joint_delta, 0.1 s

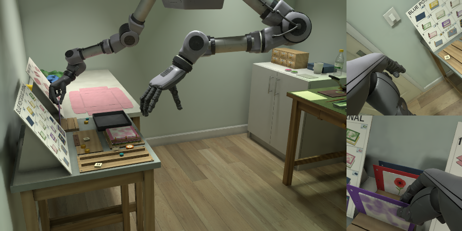R joints 17 28 53 77 -50 -33, 520 -409 108, 5 50 -86, 100 1 6, 0, tips 15 40 124, 21 53 126, 5 54 125, -12 42 56, -28 39 51. L joints -56 26 143 -1 -51 26, 217 314 266, 0 0 -100, -100 0 0, 96, tips 15 12 123, 26 -105 124, 5 -106 125, -16 -106 122, -40 -102 103. Torso joints 784. Base. Camera 519 1261 595, -32 -89 -33, -94 34 0

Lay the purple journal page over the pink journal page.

R493503516496499513500t503526488i499484493m500488494r500500500l500500501 L500499500500500499500
